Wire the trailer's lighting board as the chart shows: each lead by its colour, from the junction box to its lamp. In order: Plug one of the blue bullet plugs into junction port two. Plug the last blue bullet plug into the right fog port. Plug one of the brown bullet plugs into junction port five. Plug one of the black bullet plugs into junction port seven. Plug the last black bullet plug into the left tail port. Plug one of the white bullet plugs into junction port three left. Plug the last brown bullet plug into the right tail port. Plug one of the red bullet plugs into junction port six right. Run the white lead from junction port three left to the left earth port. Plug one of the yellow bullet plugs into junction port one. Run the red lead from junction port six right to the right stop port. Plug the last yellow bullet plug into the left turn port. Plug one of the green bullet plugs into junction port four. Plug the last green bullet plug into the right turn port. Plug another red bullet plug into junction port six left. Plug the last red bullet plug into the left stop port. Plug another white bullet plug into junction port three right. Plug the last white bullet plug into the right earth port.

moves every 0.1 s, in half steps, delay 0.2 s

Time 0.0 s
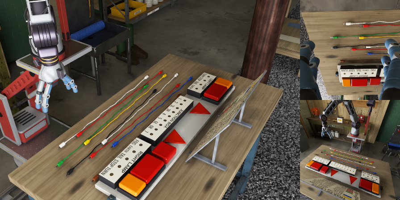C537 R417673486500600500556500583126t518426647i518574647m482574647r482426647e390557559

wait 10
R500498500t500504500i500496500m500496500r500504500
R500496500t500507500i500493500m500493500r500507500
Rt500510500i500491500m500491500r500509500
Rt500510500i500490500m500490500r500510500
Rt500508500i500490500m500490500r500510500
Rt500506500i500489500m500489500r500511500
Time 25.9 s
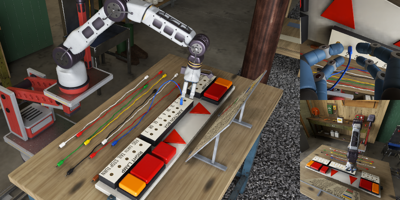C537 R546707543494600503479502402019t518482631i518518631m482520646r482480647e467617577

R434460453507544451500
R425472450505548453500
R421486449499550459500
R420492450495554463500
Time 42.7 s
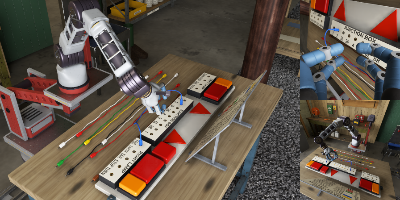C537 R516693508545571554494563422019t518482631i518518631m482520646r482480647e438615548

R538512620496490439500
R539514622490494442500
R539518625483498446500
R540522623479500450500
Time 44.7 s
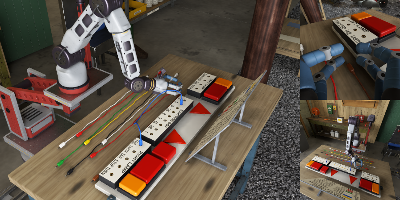C537 R539720578585531542544500410019t518482631i518518631m482520646r482480647e457612570

R494534494
R496534496
R499534499
R499532499
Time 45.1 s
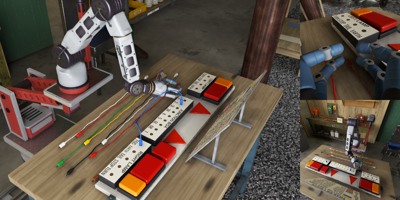C537 R538725577585531542544500410019t518482631i518518631m482520646r482480647e459615568

R500524500
R500516500
hold
R499502501
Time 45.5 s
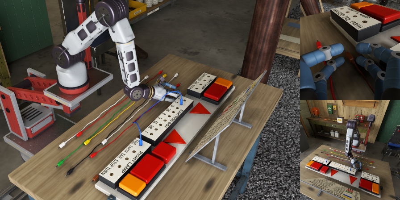C537 R538731577585531542544500410019t518482631i518518631m482520646r482480647e463620565

R496500504
R494500508
R494500508
R494500508
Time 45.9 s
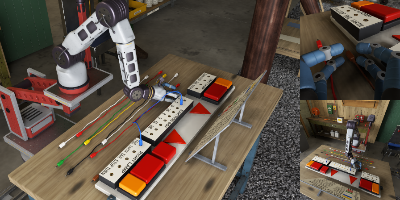C537 R537731577585531542544500410019t518482631i518518631m482520646r482480647e463621564

R494498506
R497494503m500499501
R500482500
R500472500
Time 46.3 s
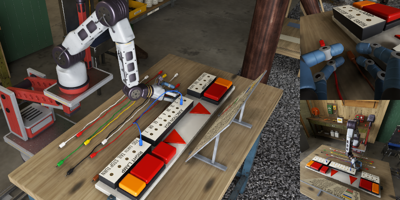C537 R536731579585531542544500410019t518482631i518518631m482520646r482480647e463620565

R500476500
hold
hold
hold
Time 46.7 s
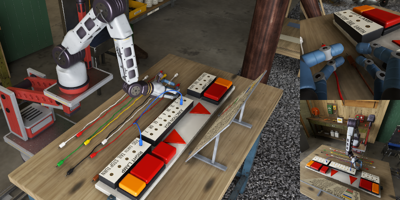C537 R536727579585531542544500410019t518482631i518518631m482519647r482480647e460617567

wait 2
R503492500501500499500
R508486500503502494500
R510492501503504492500
R510506501
R507522501501502496500
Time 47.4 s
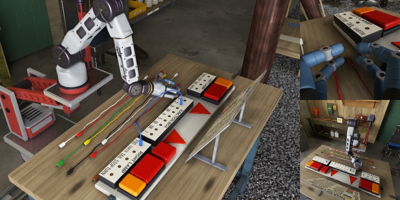C537 R537725579586529542544500410019t518482631i518518631m482519647r482480647e460616567

R504530501
R500530500
R500520500
hold
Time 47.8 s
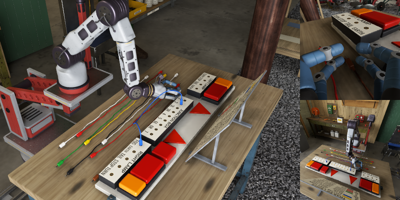C537 R538729579588526541542500409019t518482631i518518631m482519647r482480647e464621566

hold
hold
hold
Rm500491500r500509500
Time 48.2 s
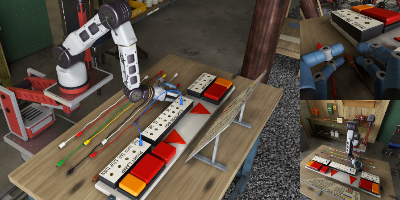C537 R538731579588526541542500409019t518482631i518518631m482519647r482480647e466623565

Rm500480492r500520492
Rm500480492r500520492
Rm500481491r500519491
Rm500481490r500519490
Rr500519491
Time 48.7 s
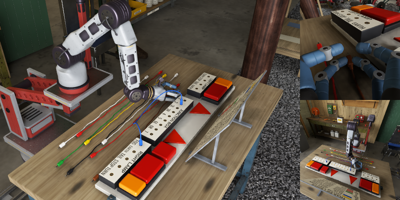C537 R538731579588526541542500409019t518482631i518518631m482511645r482488645e466623565

hold
Rm500482491
hold
hold
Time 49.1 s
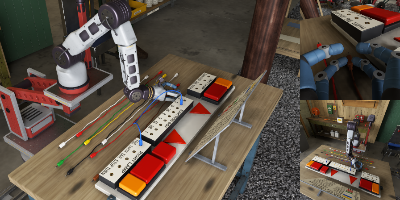C537 R538731579588526541542500409020t518482631i518518631m482510644r482487645e466623565

hold
R497480500503496500500
R497456500508492500500
R497424497518482504500
R497404491527470510500
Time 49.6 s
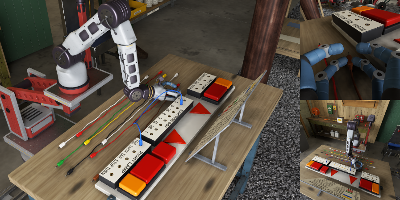C537 R538729579587525542544501410020t518482631i518518631m482510644r482487645e465622565

R496382482524460521500
R493378467514456531500
R489386443498462544500
R488408419486472554500
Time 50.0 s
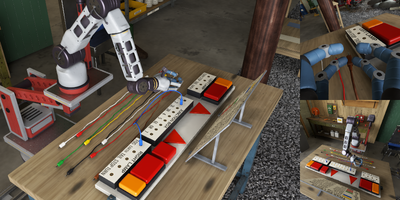C537 R537708577573526564561519423020t518482631i518518631m482510644r482487645e454613566

R486434407477486559500
R488460405471496562500
R488478408469506559500
R488488411466514556500
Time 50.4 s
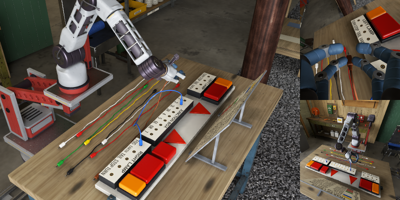C537 R534692561546555569562535430020t518482631i518518631m482510644r482487645e445606569

R489496415464522555500
R489502418463526554500
R489508421462528549500
R489512424462532546500
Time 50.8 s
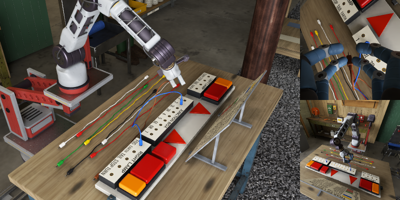C537 R531690542525584548539536415020t518482631i518518631m482510644r482487645e446606569

R489518426460536545500
R491528428460536542500
R490544433459536541500
R492558443457534539500
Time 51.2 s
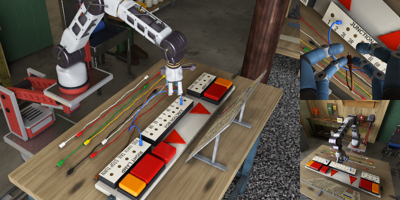C537 R528692525504598519508519402020t518482631i518518631m482510644r482487645e451609568

R495570466466524534500
R499574484479514527500
R499564496490508518500
R500546500499502510500
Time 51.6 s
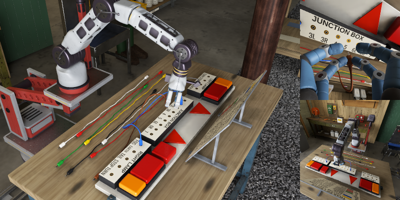C537 R526703514481598495486492401020t518482631i518518631m482510644r482487645e460617567

R500524503501500504500
hold
hold
hold
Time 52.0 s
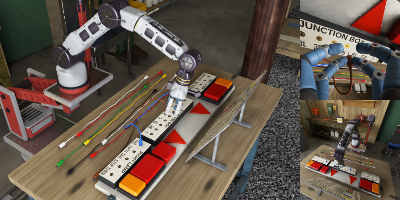C537 R526711514474596494484489402020t518482631i518518631m482510644r482487645e466622565

Rm500486495r500514495
Rm500481490r500519491
hold
Rm500482490
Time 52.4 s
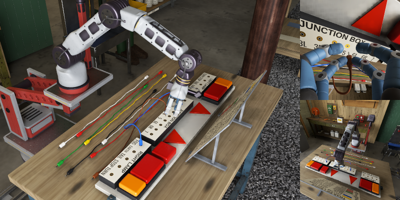C537 R526711514474596494484489402020t518482631i518518631m482510644r482487646e466622566

Rm500483491
Rr500520490
Rm500484492
hold
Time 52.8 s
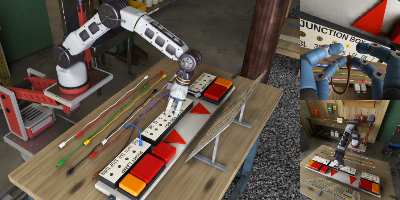C537 R526711514474596494484489402020t518482631i518518631m482509644r482487646e466622566

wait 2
R500512497513500501500
R500524494525500503500
R499532493
R497528497507500501500
R500526500
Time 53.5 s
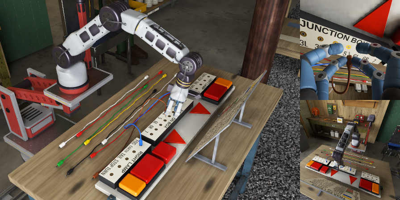C537 R526713513473596502485497401020t518482631i518518631m482509644r482487646e467626562

R501526499
R499526501
R497530500
R497530500
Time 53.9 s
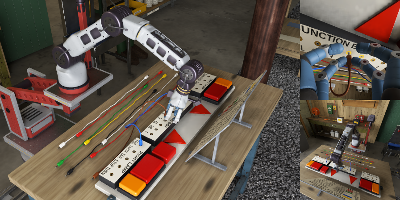C537 R526719513473596505485500401020t518482631i518518631m482509644r482487646e469629560

R497530500
R497526500
hold
R499512499
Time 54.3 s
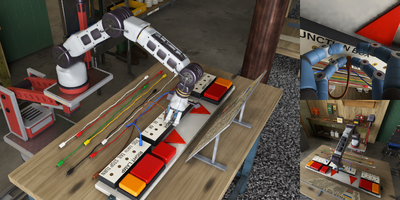C537 R526722513472596505484500401020t518482631i518518631m482508642r482486644e470630560

R499504499
hold
hold
hold
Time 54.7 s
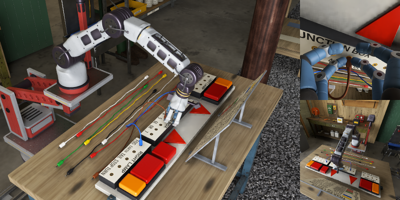C537 R526722513472596505484501401020t518482631i518518631m482508642r482486644e470630560

Rm500504500r500501499
Rm500510499r500489499
Rm500509498r500490498
Rm500511499r500490498
Rm500508502r500496501
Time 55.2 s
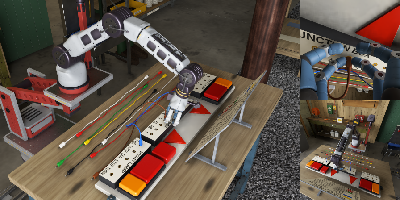C537 R526723513472596505484500401020t518482631i518518631m482511642r482484644e470630560

Rm500503504r500502503
Rm500498503r500505503
Rm500498503r500508503
R500502500r500509502
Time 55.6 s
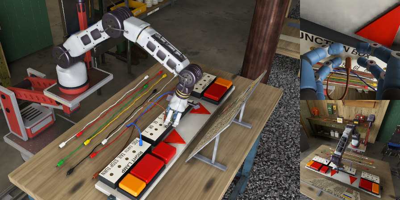C537 R526723513473596505485500401020t518482631i518518631m482522643r482475644e469630560

Rr500509502
Rr500509501
Rr500506500
R499502499r500501499
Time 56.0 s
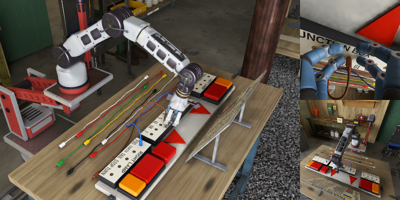C537 R526722513473596505485501401019t518482631i518518631m482520646r482482647e469630560

R501486499497500497500r500496497
R503462497496500493500r500491498
R504432496494504480500r500491498
R500418492493508467500r500495500
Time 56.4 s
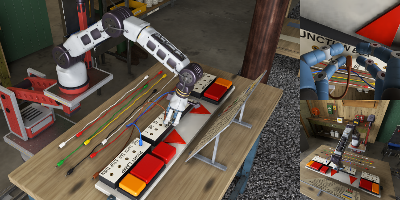C537 R526721513473596505484500401019t518482631i518518631m482520646r482484647e469629560

R483406483493516453500r500501501
R465412470492524446500r500504501
R439426459492534446500
R422448450490540450500
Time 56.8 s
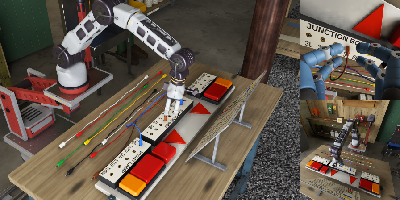C537 R526706512494600501479500402019t518482631i518518631m482520646r482476646e457616564

R408466444490544453500
R404480443489548458500
R403492444486550463500
R403498444482552467500
